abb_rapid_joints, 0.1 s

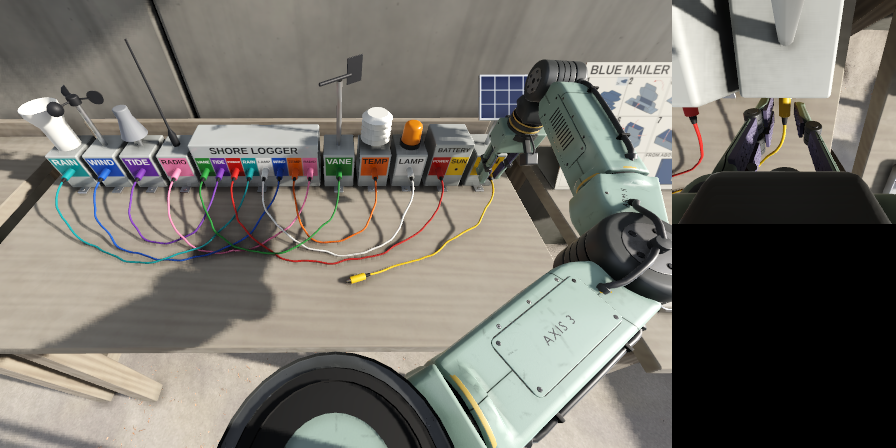R joints 66 93 -85 60 91 -86 -6, 802 -383 73, 18 0 -98, 1 -100 0, 26. Torso joints 616. Base. Head 0 50. Camera 233 0 561, 64 0 -77, 0 -100 0
MoveAbsJ [65.7,93.0,-84.6,59.9,91.0,-86.0,-6.0], vmax, fine, tool0;
g_MoveTo 25.9;
Set_torso [616.1];
Set_base [0.0,0.0,0.0];
Set_head [-0.1,50.4];

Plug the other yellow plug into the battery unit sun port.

MoveAbsJ [65.9,93.1,-84.5,60.1,91.1,-86.2,-6.0], vmax, fine, tool0;
g_MoveTo 25.8;
Set_base [-0.1,0.0,0.0];
